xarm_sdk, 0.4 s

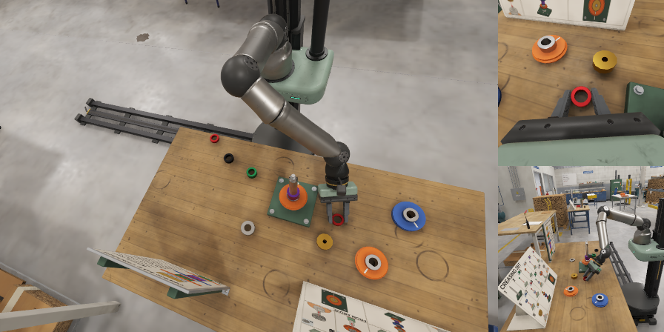R 569 370 796, 66 26 -70, 36 -93 -1, 39. Base. Camera 801 280 1632, -36 -28 -89, -33 93 -16
arm.set_servo_cartesian([568.9, 369.6, 796.4, -179.3, -45.2, 20.4])
arm.set_gripper_position(298)
base.move(0.0, 0.0, 0.0)

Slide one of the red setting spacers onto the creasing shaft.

arm.set_servo_cartesian([568.6, 362.5, 862.3, -179.4, -45.2, 20.4])
arm.set_gripper_position(220)
base.move(0.0, -0.2, 0.0)
